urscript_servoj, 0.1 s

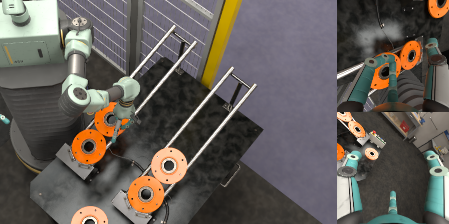R joints 93 56 -57 138 -132 84 -77, 479 -131 551, 69 53 -49, 68 -71 19, 142, tips 0 -82 147, 71 41 147, -71 41 147. L joints 107 -10 123 139 -44 -90 47, 352 345 240, 27 -15 -95, 83 -46 31, 52, tips 0 86 146, 7 1 144, -8 -5 146. Torso joints 405. Base. Camera 1182 270 2052, -43 14 -89, 14 99 9
servoj([1.6174, 0.9708, -0.9964, 2.4065, -2.3005, 1.4622, -1.3422]) # right
rq_move(0) # right
set_thumb([0.000, -0.082, 0.147]) # right
set_index([0.071, 0.041, 0.147]) # right
set_middle([-0.071, 0.041, 0.147]) # right
servoj([1.8596, -0.1698, 2.1399, 2.4188, -0.7705, -1.5664, 0.8162]) # left
rq_move(161) # left
set_thumb([0.000, 0.086, 0.146]) # left
set_index([0.007, 0.001, 0.144]) # left
set_middle([-0.008, -0.005, 0.146]) # left
set_torso([0.405])
set_base([0.000, 0.000, 0.0000])

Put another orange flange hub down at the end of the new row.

servoj([1.6267, 0.9666, -0.9962, 2.4168, -2.3058, 1.4736, -1.3329]) # right
servoj([1.8592, -0.1598, 2.1370, 2.4244, -0.7678, -1.5739, 0.8058]) # left
set_index([0.006, 0.001, 0.143]) # left
set_base([-0.037, 0.018, -0.0510])
